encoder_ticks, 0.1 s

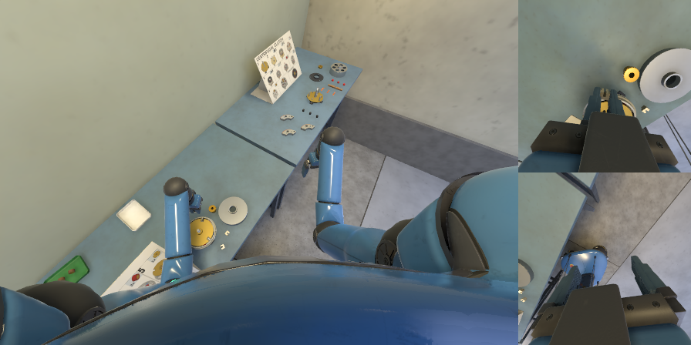R joints 15 11 104 0 -115 -15, 475 -324 179, 0 0 -100, 0 -100 0, 94. L joints 0 -3 105 0 -102 -14, 421 217 91, 1 0 -100, -23 -97 0, 17. Torso joints 845. Base. Camera 97 -11 895, 50 -8 -86, -17 -99 0
2222,2173,3235,2048,737,1874,94,2052,2019,3238,2051,892,1893,17,845,0,0,2048

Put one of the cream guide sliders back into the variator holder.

2222,2174,3235,2048,737,1874,94,2030,1983,3303,2052,858,1915,7,845,0,0,2048
